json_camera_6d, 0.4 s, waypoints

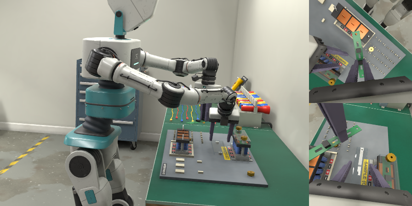R 303 163 1801, -2 75 66, 100 7 -6, 69. L 241 72 1861, -7 98 18, -68 -18 71, 17. Base. Camera 554, 5 -98 -19
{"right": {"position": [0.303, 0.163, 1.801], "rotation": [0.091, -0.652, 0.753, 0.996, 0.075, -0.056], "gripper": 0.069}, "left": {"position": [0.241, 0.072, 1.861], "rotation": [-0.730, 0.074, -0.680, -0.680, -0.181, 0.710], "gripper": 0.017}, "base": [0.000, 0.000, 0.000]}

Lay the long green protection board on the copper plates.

{"right": {"position": [0.303, 0.163, 1.800], "rotation": [0.091, -0.650, 0.754, 0.996, 0.070, -0.060], "gripper": 0.069}, "left": {"position": [0.160, 0.071, 1.791], "rotation": [-0.357, 0.148, -0.922, -0.932, -0.125, 0.340], "gripper": 0.009}, "base": [0.000, 0.000, 0.000]}
